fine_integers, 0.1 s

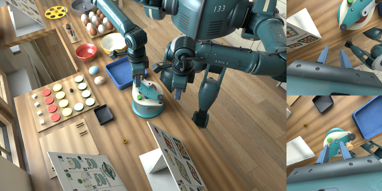R 406 -169 199, 4 -2 -100, -85 -52 -2, 36. L 425 11 228, -1 1 -100, -99 -16 1, 36. Base. Camera 921 92 869, -54 -25 -80, -38 92 -3
40623,-16947,19935,27404,-15320,655,3598,42464,1072,22803,-23866,20375,222,3646,0,0,0

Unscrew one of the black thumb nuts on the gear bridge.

37719,-16976,20338,25015,-18954,189,3598,42075,-2831,20950,-20891,23485,107,3646,0,-3,-1
